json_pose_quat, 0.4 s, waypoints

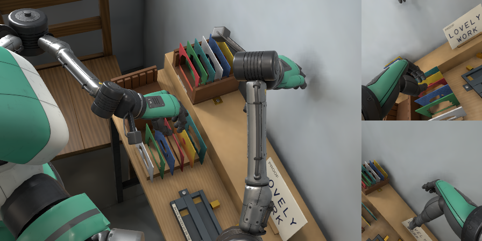R 552 -215 356, 0 0 -100, 100 0 0, 96, tips 15 -12 123, 21 106 124, 4 106 125, -13 107 122, -28 104 102. L 433 -73 140, 19 -19 -96, -92 30 -24, 8, tips 15 -35 125, 21 -58 125, 4 -58 126, -12 -59 122, -28 -61 110. Camera -35 -508 1254, 38 34 -86, 74 -66 7
{"right": {"position": [0.552, -0.215, 0.356], "rotation": [0.001, -0.707, -0.707, 0.000], "gripper": 0.096, "thumb": [0.015, -0.012, 0.123], "index": [0.021, 0.106, 0.124], "middle": [0.004, 0.106, 0.125], "ring": [-0.013, 0.107, 0.122], "little": [-0.028, 0.104, 0.102]}, "left": {"position": [0.433, -0.073, 0.140], "rotation": [0.024, -0.577, 0.806, -0.133], "gripper": 0.008, "thumb": [0.015, -0.035, 0.125], "index": [0.021, -0.058, 0.125], "middle": [0.004, -0.058, 0.126], "ring": [-0.012, -0.059, 0.122], "little": [-0.028, -0.061, 0.110]}}

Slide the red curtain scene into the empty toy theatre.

{"left": {"position": [0.439, -0.074, 0.102], "rotation": [0.024, -0.577, 0.806, -0.134], "index": [0.021, -0.059, 0.125]}}
